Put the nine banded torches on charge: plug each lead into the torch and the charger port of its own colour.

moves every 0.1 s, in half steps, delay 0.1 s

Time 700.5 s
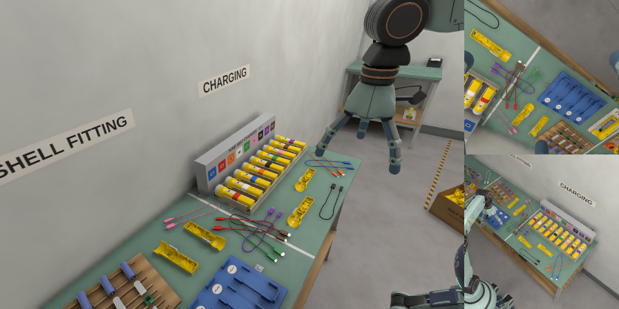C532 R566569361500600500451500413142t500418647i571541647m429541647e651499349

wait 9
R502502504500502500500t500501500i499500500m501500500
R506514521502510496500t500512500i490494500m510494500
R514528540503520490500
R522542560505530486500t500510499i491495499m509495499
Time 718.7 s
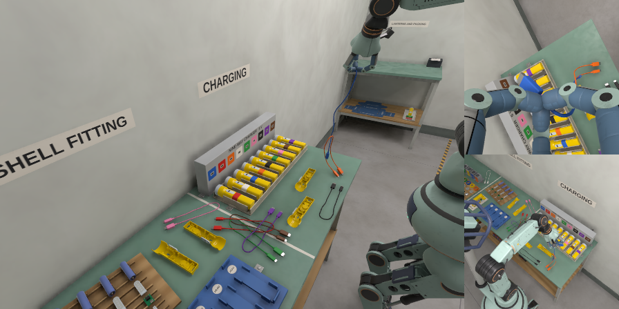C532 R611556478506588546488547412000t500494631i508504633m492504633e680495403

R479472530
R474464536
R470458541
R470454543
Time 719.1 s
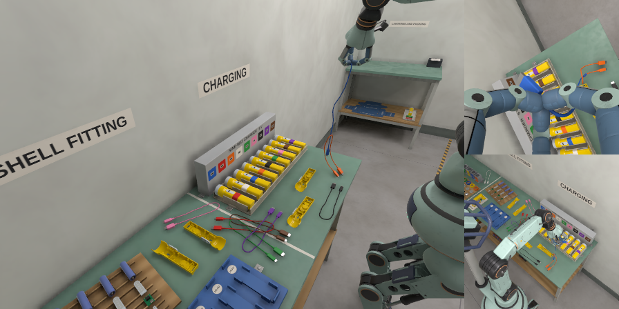C532 R606549485506589546488546412000t500494631i508504633m492504633e672496408

R472458542i489494491m511494491
R474462538t500507495i487494490m512493490
R479470530t500508495i486493489m513493489
R482474524t500508494i485493488m514492488
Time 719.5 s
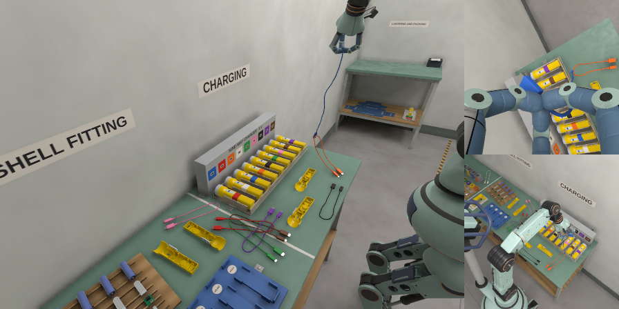C532 R600540494506589546488546412000t500494631i508504633m492504633e664497414

R486482517
R491488511t500506496i489495492m510495492
R497494506
hold
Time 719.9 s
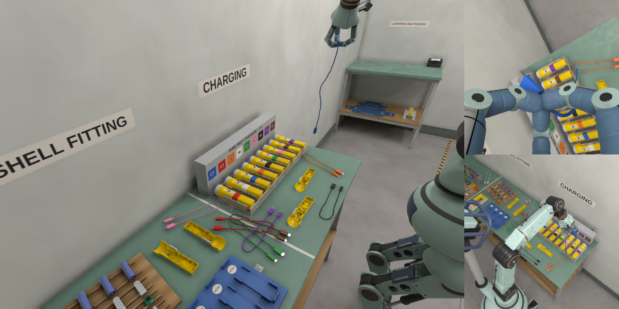C532 R597536497507589546488546412000t500494631i508504633m492504633e661498417

R500500500
hold
hold
hold
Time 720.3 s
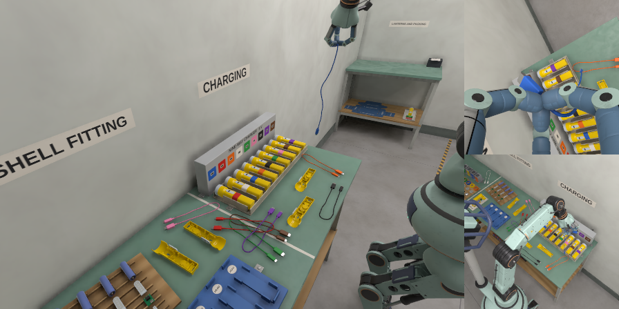C532 R597536498506588546488547412000t500494631i508504633m492504633e661498417

hold
hold
hold
hold
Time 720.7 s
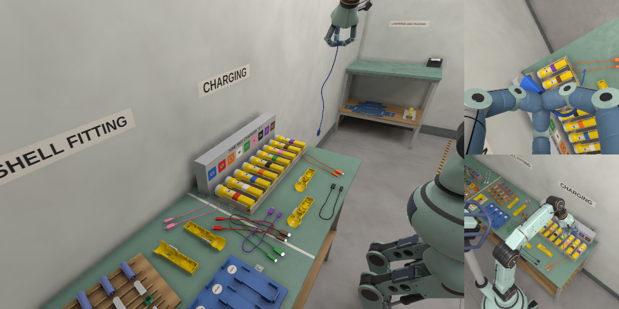C532 R597536498506588546488547412000t500494631i508504633m492504633e661498417

hold
hold
hold
hold
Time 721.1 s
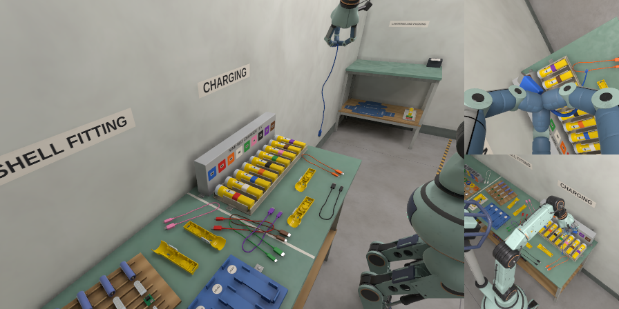C532 R597536498506588546488547412000t500494631i508504633m492504633e661498417

hold
hold
hold
hold
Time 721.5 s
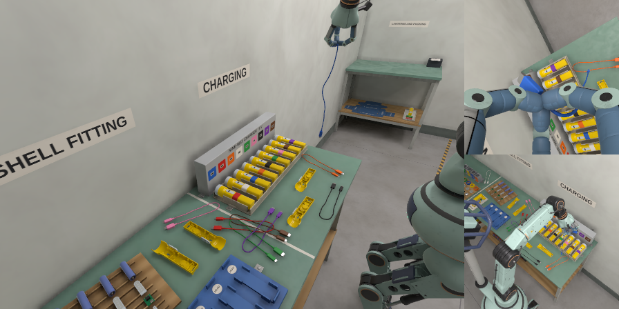C532 R597536498506588546488547412000t500494631i508504633m492504633e661498417

hold
hold
hold
hold
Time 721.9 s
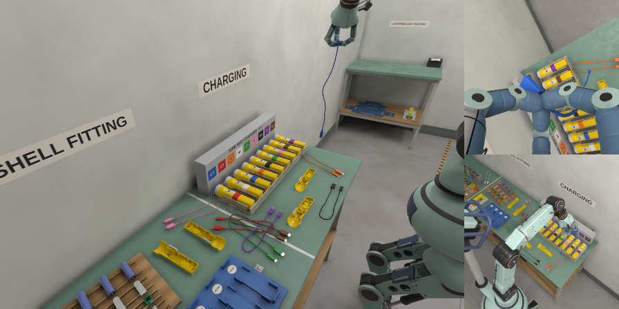C532 R597536498506588546488547412000t500494631i508504633m492504633e661498417

hold
hold
hold
hold
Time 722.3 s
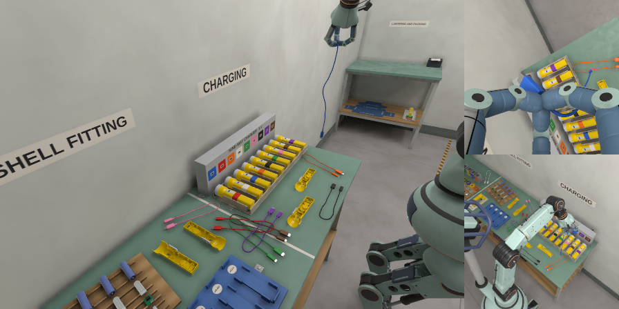C532 R597536498506588546488547412000t500494631i508504633m492504633e661498417

hold
hold
hold
hold
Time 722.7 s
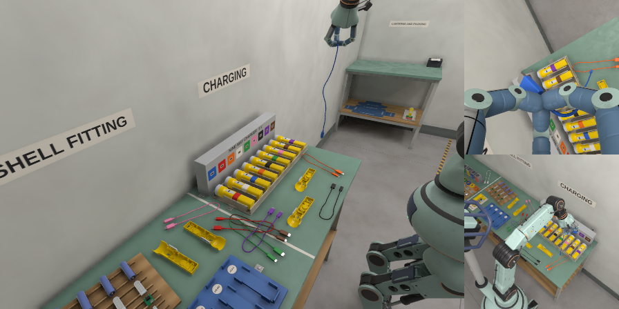C532 R597536498506588546488547412000t500494631i508504633m492504633e661498417

hold
hold
hold
hold
R496502496500498500500
